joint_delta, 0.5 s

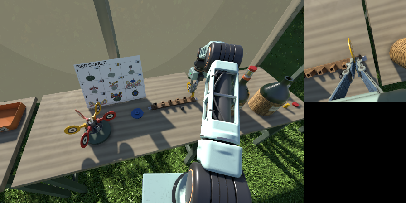R joints 14 66 1 58 0 56 -27, 666 -152 82, 1 1 -100, 24 -97 -1, 5. Torso joints 441. Base. Camera -4 134 772, 63 0 -77, -1 -100 0

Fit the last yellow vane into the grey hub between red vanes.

R501474501507500520500495
